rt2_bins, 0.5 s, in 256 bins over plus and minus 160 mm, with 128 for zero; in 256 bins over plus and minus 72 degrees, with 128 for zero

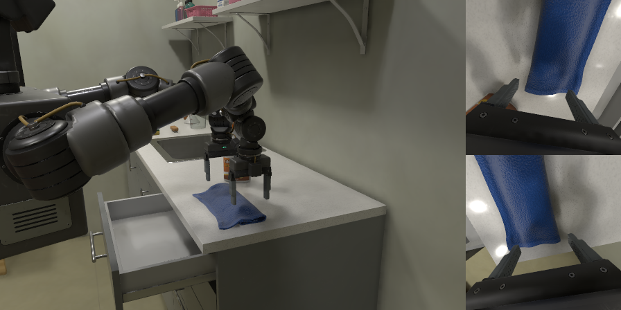R 612 -99 984, 0 0 -100, 96 -28 0, 94. L 680 129 980, -1 0 -100, -96 29 1, 94. Base. Camera -55 -882 1392, 59 76 -26, 79 -62 -2

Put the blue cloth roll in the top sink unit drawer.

0 127 131 110 128 128 128 38 128 130 111 128 127 129 38 128 128 128
